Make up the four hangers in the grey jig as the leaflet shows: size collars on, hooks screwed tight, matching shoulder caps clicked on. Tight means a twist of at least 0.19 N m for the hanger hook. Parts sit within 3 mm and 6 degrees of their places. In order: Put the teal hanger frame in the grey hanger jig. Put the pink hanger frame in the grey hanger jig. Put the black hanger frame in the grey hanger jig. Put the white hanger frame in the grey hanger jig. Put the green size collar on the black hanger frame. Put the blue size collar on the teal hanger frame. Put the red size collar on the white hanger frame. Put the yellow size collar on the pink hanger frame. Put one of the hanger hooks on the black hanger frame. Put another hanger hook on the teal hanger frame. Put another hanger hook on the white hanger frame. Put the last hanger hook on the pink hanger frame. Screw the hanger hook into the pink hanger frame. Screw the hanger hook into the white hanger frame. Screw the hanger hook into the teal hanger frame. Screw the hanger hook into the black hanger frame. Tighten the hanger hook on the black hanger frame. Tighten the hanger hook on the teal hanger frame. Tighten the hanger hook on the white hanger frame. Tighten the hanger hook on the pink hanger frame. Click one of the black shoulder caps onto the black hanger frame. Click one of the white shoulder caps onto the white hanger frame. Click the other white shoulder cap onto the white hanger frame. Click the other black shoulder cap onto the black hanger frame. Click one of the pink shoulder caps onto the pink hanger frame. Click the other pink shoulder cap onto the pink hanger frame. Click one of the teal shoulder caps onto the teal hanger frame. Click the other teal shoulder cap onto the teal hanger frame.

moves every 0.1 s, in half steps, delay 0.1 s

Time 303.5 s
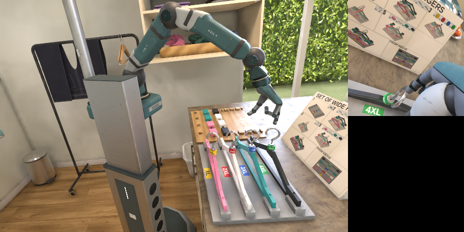C523 R581587425472595509588530463056t515498624i515593626m506544574e499486462

R517504498484438514500i500489500
R517504498485436512500t500501498i500489500
R516504499485436512500t500506499i500488500
R516506499485436512500t500509500i500488500
R517506498485436512500t500510500i500488500
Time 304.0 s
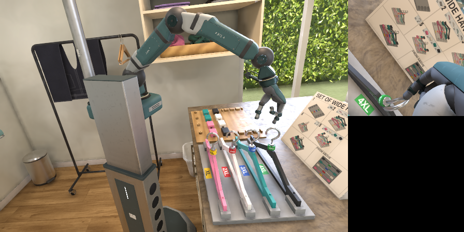C523 R584588423464591479592538508040t515506625i515578626m506544574e504491461

R515506497486436513500t500510500i500495500
R513506498487436511500t500509500i500494500
R511506497488438510500t500510500
R509504496489452508500i500499500
R506502497493468505500t500502499i500496499m500500499
